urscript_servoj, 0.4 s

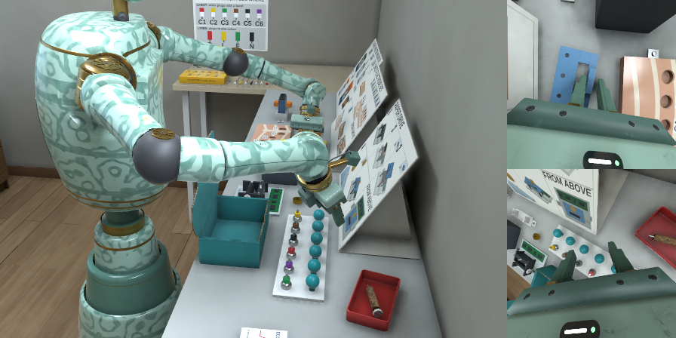R joints 80 64 -84 92 -100 62 -21, 548 -317 141, 33 40 -85, 49 -85 -20, 60. L joints 78 28 -101 29 -81 94 -146, 562 293 20, -16 -46 -87, -94 33 0, 20. Torso joints 365. Base. Camera 352 -1306 721, 2 90 -43, 100 -2 0
servoj([1.3952, 1.1177, -1.4709, 1.6066, -1.7405, 1.0827, -0.3734]) # right
rq_move(117) # right
servoj([1.3556, 0.4876, -1.7576, 0.5003, -1.4085, 1.6442, -2.5501]) # left
rq_move(208) # left
set_torso([0.365])
set_base([0.000, 0.000, 0.0000])

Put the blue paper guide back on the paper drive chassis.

servoj([1.3562, 0.4836, -1.7585, 0.4925, -1.4088, 1.6489, -2.5545]) # left
rq_move(255) # left
set_base([0.000, 0.000, -0.0003])
